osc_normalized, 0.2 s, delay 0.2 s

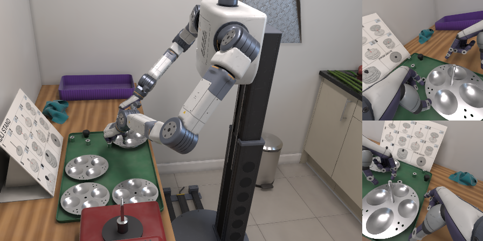R 405 -251 57, 0 36 -93, 100 2 1, 71, tips 15 -12 123, 15 103 124, 6 43 74, -10 40 66, -21 39 59. L 454 -87 60, -18 -30 -94, -85 52 0, 25, tips 15 -17 124, 15 -71 125, 6 -43 73, -10 -40 65, -21 -39 59. Base. Camera 466 1201 862, -20 -86 -48, -98 19 6

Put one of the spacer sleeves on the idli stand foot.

[0.000, 0.000, 0.000, 0.000, 0.000, 0.000, -0.46, 0.000, 0.000, 0.000, 0.000, 0.000, 0.000, 0.000, 0.000, 0.000, 0.000, 0.000, 0.000, 0.000, 0.000, 0.000, 0.075, -0.033, 0.008, 0.001, 0.011, -0.210, 0.54, 0.000, 0.000, 0.000, 0.001, -0.001, 0.006, 0.000, -0.005, -0.006, 0.000, 0.000, 0.000, 0.000, 0.000, 0.000, 0.000, 0.000, 0.000]
